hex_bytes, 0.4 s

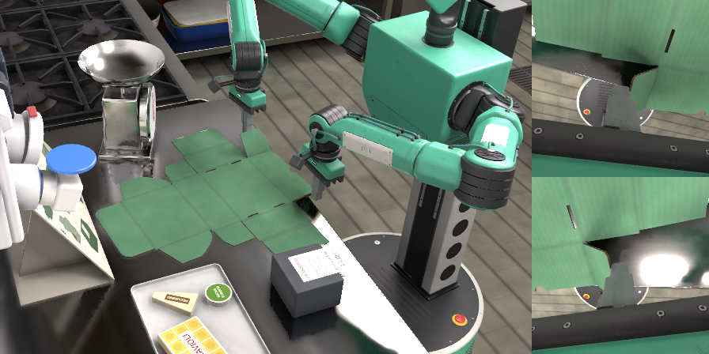R 5 1062 1619, 3 100 -6, -54 7 84, 0. L 175 1063 1351, -3 100 6, -54 -7 84, 0. Base. Camera 1115, 3 60 80, 100 -5 0

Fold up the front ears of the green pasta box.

8075AD7B9A257F8804FFF80BA547B65E880A806FEF800800800
